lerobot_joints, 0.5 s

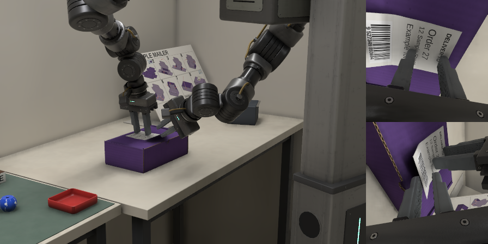R joints 39 -12 -125 69 57 -79 146, 433 126 104, 82 10 -57, 54 19 82, 16. L joints 65 23 -102 79 -51 -14 69, 519 145 87, 7 -20 -98, 95 33 0, 32. Torso joints 944. Base. Camera -878 1044 540, 77 -58 -25, -60 -80 0
{"right_j1.pos": 38.9, "right_j2.pos": -12.5, "right_j3.pos": -125.2, "right_j4.pos": 68.8, "right_j5.pos": 57.1, "right_j6.pos": -78.5, "right_j7.pos": 146.3, "right_grip.pos": 15, "left_j1.pos": 65.1, "left_j2.pos": 23.3, "left_j3.pos": -102.4, "left_j4.pos": 78.9, "left_j5.pos": -51.4, "left_j6.pos": -14.2, "left_j7.pos": 69.5, "left_grip.pos": 29, "t1.pos": 943.6, "forward.pos": 0.0, "left.pos": 0.0, "turn_left.pos": 0.0}

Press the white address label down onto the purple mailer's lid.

{"right_j1.pos": 50.9, "right_j2.pos": -7.6, "right_j3.pos": -125.7, "right_j4.pos": 95.6, "right_j5.pos": 67.8, "right_j6.pos": -101.2, "right_j7.pos": 134.9, "right_grip.pos": 15, "left_j1.pos": 65.2, "left_j2.pos": 25.1, "left_j3.pos": -101.4, "left_j4.pos": 87.6, "left_j5.pos": -53.9, "left_j6.pos": -18.7, "left_j7.pos": 74.9, "left_grip.pos": 29, "t1.pos": 942.8, "forward.pos": 0.0, "left.pos": 0.0, "turn_left.pos": 0.0}
